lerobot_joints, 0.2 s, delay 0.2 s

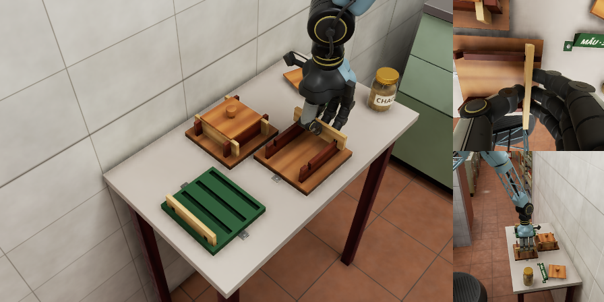R joints 45 48 21 115 129 -28 -56, 572 -294 77, -3 -10 -99, -28 -95 10, 3, tips 0 -16 175, 30 10 178, 0 10 178, -30 10 178. Torso joints 542. Camera 380 439 766, 35 -59 -73, -87 -49 -3
{"j1.pos": 44.5, "j2.pos": 47.6, "j3.pos": 21.3, "j4.pos": 114.7, "j5.pos": 128.8, "j6.pos": -27.6, "j7.pos": -56.2, "grip.pos": 2, "thumb_x.pos": 0.0, "thumb_y.pos": -16.1, "thumb_z.pos": 175.3, "index_x.pos": 30.3, "index_y.pos": 10.4, "index_z.pos": 177.7, "middle_x.pos": 0.0, "middle_y.pos": 10.3, "middle_z.pos": 177.8, "ring_x.pos": -30.3, "ring_y.pos": 9.9, "ring_z.pos": 177.8, "t1.pos": 541.8}

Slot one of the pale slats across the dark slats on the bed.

{"j1.pos": 43.9, "j2.pos": 48.6, "j3.pos": 20.4, "j4.pos": 114.4, "j5.pos": 127.8, "j6.pos": -26.7, "j7.pos": -55.2, "grip.pos": 0, "thumb_x.pos": 0.0, "thumb_y.pos": 6.1, "thumb_z.pos": 165.1, "index_x.pos": 30.3, "index_y.pos": -2.3, "index_z.pos": 172.6, "middle_x.pos": 0.0, "middle_y.pos": -2.4, "middle_z.pos": 172.0, "ring_x.pos": -30.3, "ring_y.pos": -3.8, "ring_z.pos": 171.8, "t1.pos": 541.8}
